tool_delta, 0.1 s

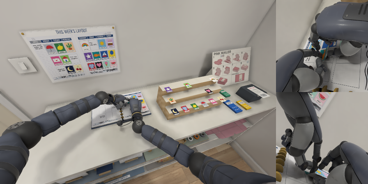R -47 571 520, -16 64 75, -4 -77 64, 7, tips 16 32 123, 15 64 126, 6 44 70, -10 41 64, -22 40 58. L -109 594 499, 6 100 7, -59 10 -80, 0, tips 33 -78 94, 29 -114 120, 6 -41 64, -10 -37 59, -22 -38 54. Base. Head -9 42. Camera 605, 0 67 74, 100 0 0

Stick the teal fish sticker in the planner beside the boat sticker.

R501496502501500500511t498490502i500500500m500500501r500500502l500500501 L496509514493499499500t500500500i494529507m500500500r500500500l500500501 B500500500
